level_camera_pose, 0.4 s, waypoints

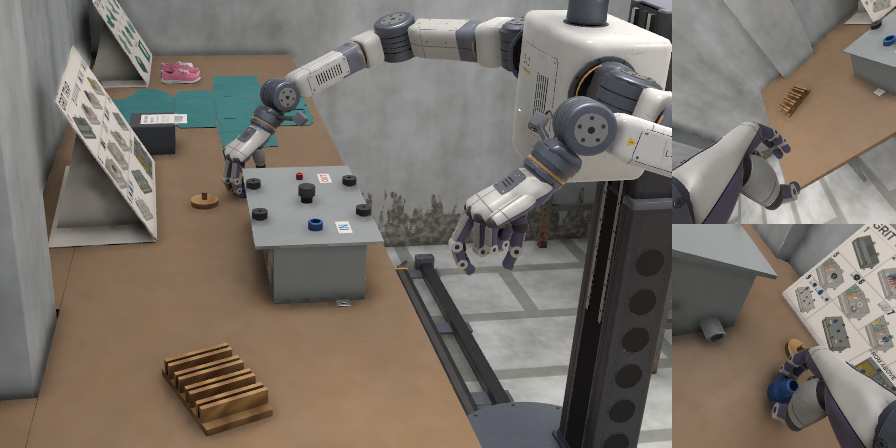R -181 736 1856, 0 100 0, -78 0 -63, 27, tips 15 25 124, 24 68 125, 5 66 125, -10 40 61, -21 40 56. L 222 533 1100, 0 100 0, 99 0 17, 42, tips 15 -18 124, 24 -76 126, 7 -75 126, -10 -40 66, -22 -40 59. Base. Camera 752, 1 40 92, 100 -3 0
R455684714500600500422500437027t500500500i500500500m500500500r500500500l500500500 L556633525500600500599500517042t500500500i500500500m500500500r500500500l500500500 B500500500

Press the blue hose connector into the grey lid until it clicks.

R455681714500600500422500437012t501521494i498489497m501490496r500501496l500500497 Lr500501499l500500499
